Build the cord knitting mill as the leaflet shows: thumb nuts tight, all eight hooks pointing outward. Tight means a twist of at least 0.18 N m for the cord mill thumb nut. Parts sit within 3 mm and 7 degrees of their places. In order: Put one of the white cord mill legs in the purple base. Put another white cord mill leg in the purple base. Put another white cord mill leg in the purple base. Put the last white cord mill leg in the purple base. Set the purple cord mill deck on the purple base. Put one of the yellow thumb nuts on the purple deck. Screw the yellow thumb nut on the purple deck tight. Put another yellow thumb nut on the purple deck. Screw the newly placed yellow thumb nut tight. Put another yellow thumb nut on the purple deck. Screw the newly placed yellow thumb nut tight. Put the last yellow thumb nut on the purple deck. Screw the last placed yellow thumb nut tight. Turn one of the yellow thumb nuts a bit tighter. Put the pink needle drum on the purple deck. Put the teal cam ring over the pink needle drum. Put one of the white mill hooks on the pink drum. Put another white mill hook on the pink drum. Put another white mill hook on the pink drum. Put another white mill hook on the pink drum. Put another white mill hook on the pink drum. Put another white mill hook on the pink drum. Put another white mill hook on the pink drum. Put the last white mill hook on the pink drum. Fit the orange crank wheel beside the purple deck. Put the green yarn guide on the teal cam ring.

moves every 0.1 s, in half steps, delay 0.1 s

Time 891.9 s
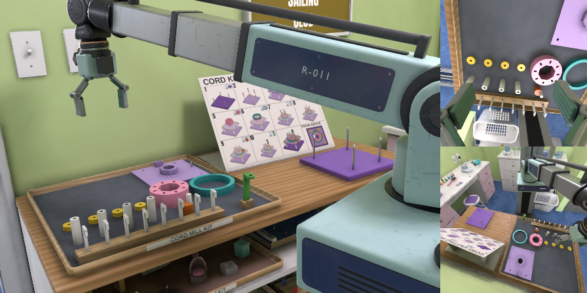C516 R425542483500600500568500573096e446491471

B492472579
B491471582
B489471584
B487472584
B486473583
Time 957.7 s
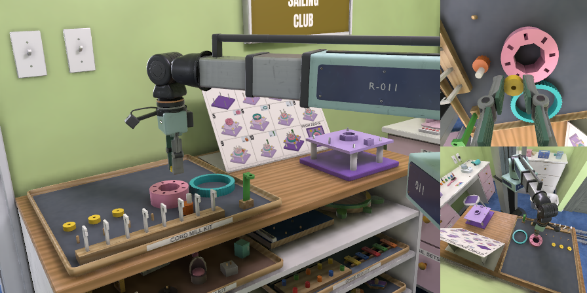C516 R471576488500600500458500591024e489520474

R659482549500454500500
R659484549500454500500
R659484549502454500500
R659484549502452498500
R659484549502452498500
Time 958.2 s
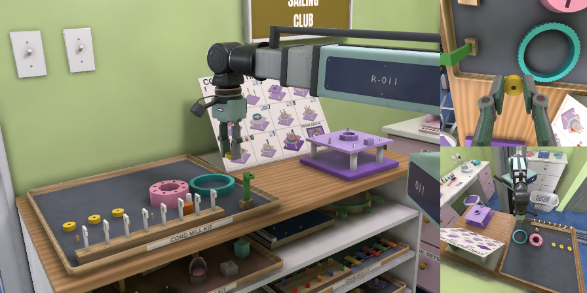C516 R504572498499600500431500572024e519517481

R659482551502452498500
R659484551500454498500
R659484549500454498500
R659484549500454498500
R659482549502454500500
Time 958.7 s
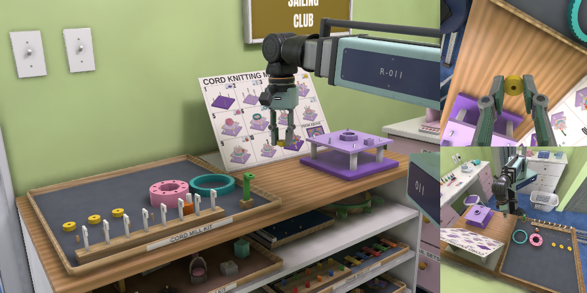C516 R536569508499600499411500545024e548515487

R659482549502454500500
R657484550502454498500
R653486548502454498500
R636490545502460498500
R617494537500466498500
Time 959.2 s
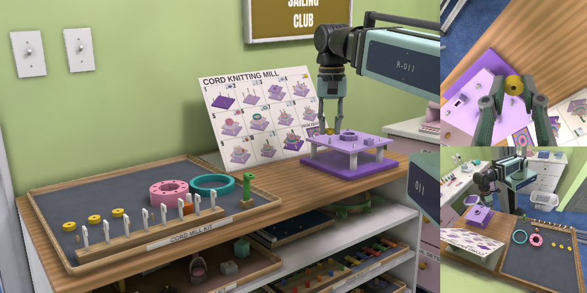C516 R569565518499600500401499514024e575512494

R585508528500474498500
R556520520500482498500
R530524512
hold
hold
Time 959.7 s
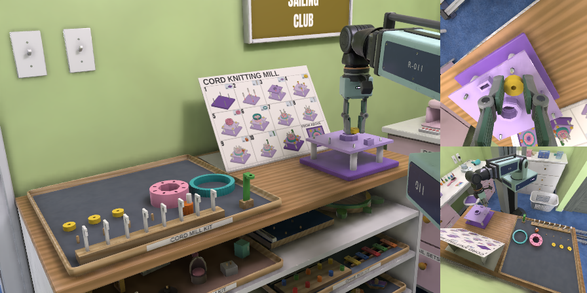C516 R583568523500600500400500499024e588514499

hold
hold
R500516500
R500532500
R500540500
R500536500
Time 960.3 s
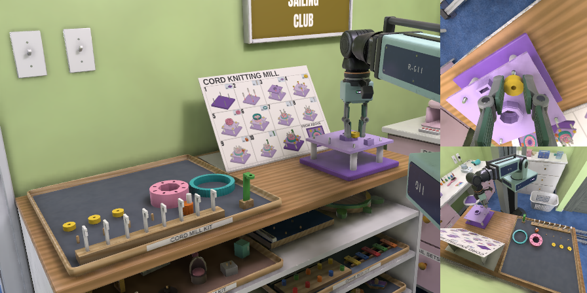C516 R584571523500600500400500499024e588516499

R500528500
R500522500502508500500
R500514500500546500500
R500508500500592500500
R500502500500628500500
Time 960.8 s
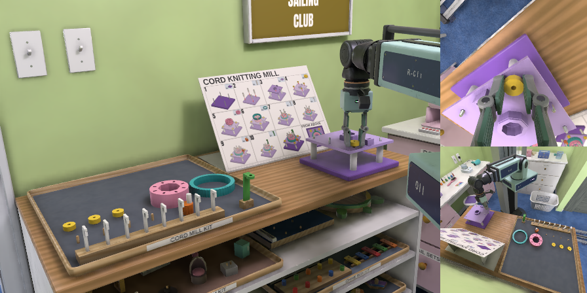C516 R584576523500600500401500511024e588521498

R500502500500644500500
R500502500500648500500
R500502500500650500500
R500502500500650500500
R500502500500650500500
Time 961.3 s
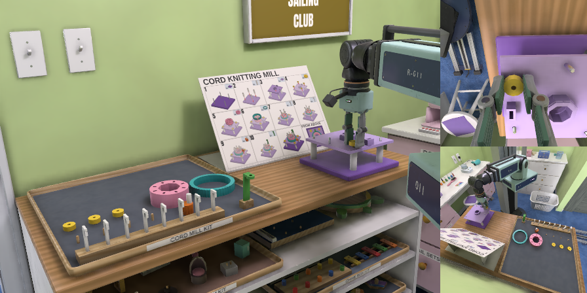C516 R584576523500600500457500590024e588521498

R500502500500650500500
R500502500500650500500
R500502500500650500500
R500502500500650502500
R500502500500650502500
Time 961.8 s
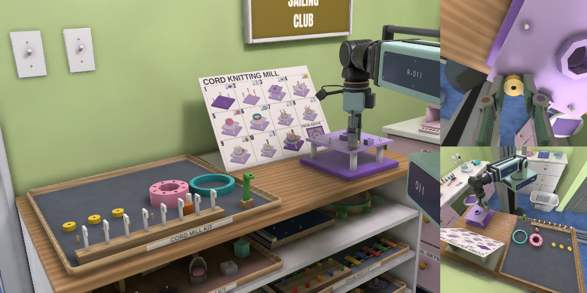C516 R584576523500600500558500582024e588521498

R500502500500648500500
R500502500500648500500
R500502500500650500500
R500500500500650500500
R500500500500650500500
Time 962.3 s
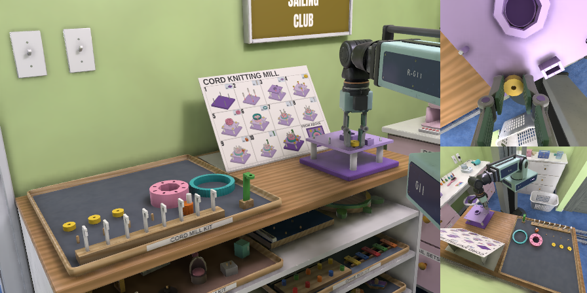C516 R584576523500600500600500490024e588521499

R500500500500650500500
R500500500500650502500
R500500500500648500500
R500500500500648500500
R500500500500648500500
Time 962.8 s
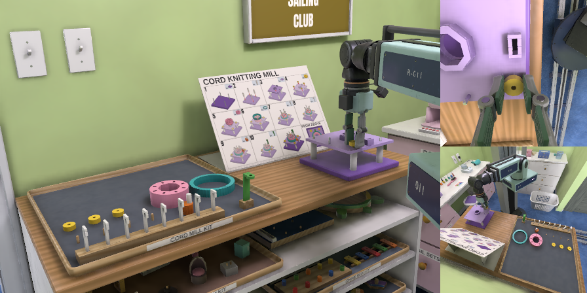C516 R584576523500600500540500408024e588521499

R500500500500650500500
R500500500500650500500
R500500500500650500500
R500500500500648500500
R500500500500640500500
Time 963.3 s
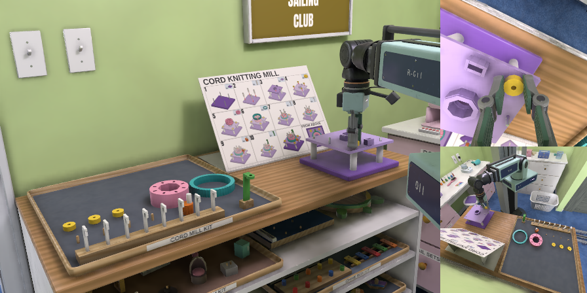C516 R584576523500600500431500427024e588521499

R500500500500602500500
hold
R500500500500522500500
hold
hold
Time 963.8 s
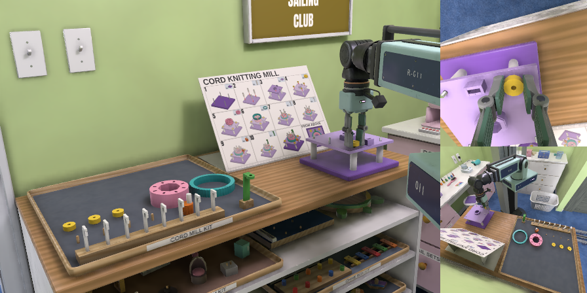C516 R584576523500600500406500465024e588521498

hold
R500500500500500500510
hold
hold
hold
R500500500500476500500
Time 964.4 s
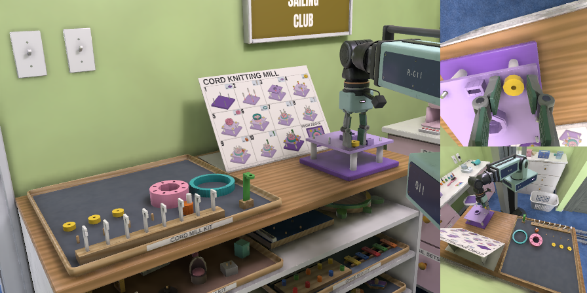C516 R584576523500600500406500465034e588521498

R500500500500430500500
R500500500500388500500
R500500500500364500500
R500500500500358500500
R500500500500356500500
